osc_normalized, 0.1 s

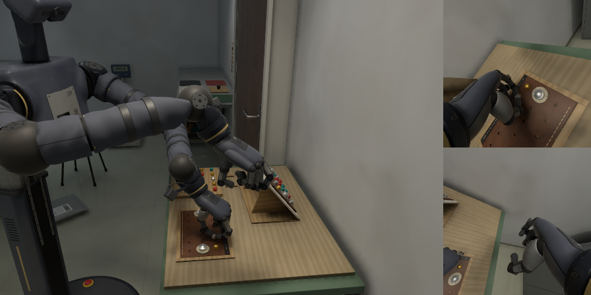R 701 -221 254, 0 0 -100, 100 0 0, 28, tips 16 17 107, 16 77 108, 6 43 74, -10 40 66, -21 39 59. L 611 -110 28, 0 0 -100, -99 15 0, 2, tips 18 -34 106, 19 -58 108, 7 -45 63, -10 -42 56, -22 -42 51. Base. Camera 782 -857 625, -19 90 -39, 98 21 1

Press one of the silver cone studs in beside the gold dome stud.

[0.000, 0.000, 0.000, 0.000, 0.000, 0.000, 0.41, 0.000, 0.000, 0.000, 0.000, 0.000, 0.000, 0.000, 0.000, 0.000, 0.000, 0.000, 0.000, 0.000, 0.000, 0.000, 0.000, 0.006, -0.019, 0.000, 0.000, 0.000, 1.00, 0.000, 0.000, 0.000, 0.000, 0.000, 0.000, 0.000, 0.000, 0.000, 0.000, 0.000, 0.000, 0.000, 0.000, 0.000, 0.000, 0.000, 0.000]
